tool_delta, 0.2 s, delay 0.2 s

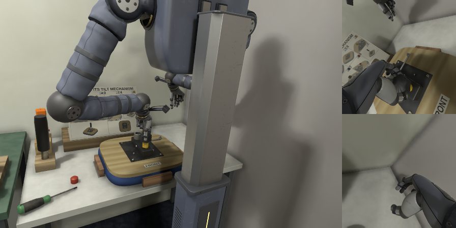R 50 368 1286, 0 100 0, 45 0 89, 41, tips 15 19 124, 24 75 125, 6 75 125, -10 40 66, -22 39 59. L -83 425 927, -1 100 0, -3 0 -100, 45, tips 16 -15 125, 24 -74 125, 6 -75 125, -10 -40 58, -21 -41 53. Base. Camera 589, 3 31 95, 100 -8 0

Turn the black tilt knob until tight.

R500500500500500500499t500501500m500500500r500500499l500500500 L502500500500501592485t503455484i497523494m500523492r500499499l500499498 B500500500
